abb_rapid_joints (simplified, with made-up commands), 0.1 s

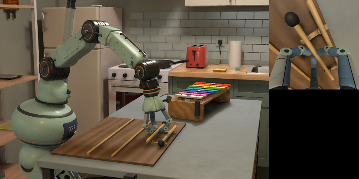R joints 27 46 67 11 51 28, 590 -286 25, 17 0 -98, 48 -87 9, 16, tips 0 -15 132, 15 9 132, -13 7 131. Torso joints 265. Base. Camera 987 -1745 483, -31 93 -19, 95 32 -1
MoveAbsJ [27.0,45.9,66.6,10.5,51.4,28.2], v10, fine, tool0;
g_MoveTo 15.5;
Set_thumb [0.0,-15.4,131.7];
Set_index [14.5,8.8,131.8];
Set_middle [-13.3,6.8,131.3];
Set_torso [265.2];
Set_base [0.0,0.0,0.0];

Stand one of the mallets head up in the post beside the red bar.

MoveAbsJ [27.0,45.6,65.6,10.5,53.4,24.9], v60, fine, tool0;
g_MoveTo 0.1;
Set_thumb [0.0,-13.4,130.7];
Set_index [12.2,7.7,130.2];
Set_middle [-11.9,6.8,130.8];
Set_base [0.1,0.0,0.0];
